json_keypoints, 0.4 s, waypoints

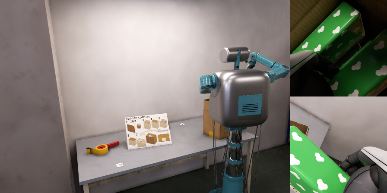R 388 -356 1332, -34 3 -94, 94 -6 -34, 54, tips 15 12 124, 21 80 125, 4 81 125. L 450 -65 983, 44 22 -87, 77 39 50, 67, tips 15 -6 124, 21 -87 125, 4 -87 126. Base. Camera -1426 875 1607, 97 -10 -21, -11 -99 -5
{"right": {"points": [428.6, -359.5, 1444.7, 353.2, -353.9, 1344.6, 422.1, -358.6, 1319.4], "thumb": [15.5, 12.2, 124.2], "index": [21.4, 80.5, 125.1], "middle": [3.9, 80.9, 124.9]}, "left": {"points": [397.1, -91.4, 1086.9, 484.1, -47.6, 1004.4, 416.8, -81.5, 961.2], "thumb": [14.9, -5.6, 124.5], "index": [21.3, -87.3, 125.4], "middle": [3.9, -87.5, 125.7]}, "base": [0.0, 0.0, 0.000]}

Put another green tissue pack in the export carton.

{"right": {"points": [428.8, -359.3, 1445.6, 360.3, -354.2, 1343.0, 415.4, -357.9, 1322.8], "thumb": [16.9, 39.3, 119.1], "index": [20.6, 62.4, 122.1], "middle": [3.9, 69.3, 122.4]}, "left": {"points": [396.6, -91.6, 1104.3, 483.3, -48.0, 1021.6, 416.6, -81.5, 978.8], "thumb": [15.0, -5.6, 124.2], "index": [21.4, -87.6, 125.4], "middle": [3.9, -87.8, 125.7]}}
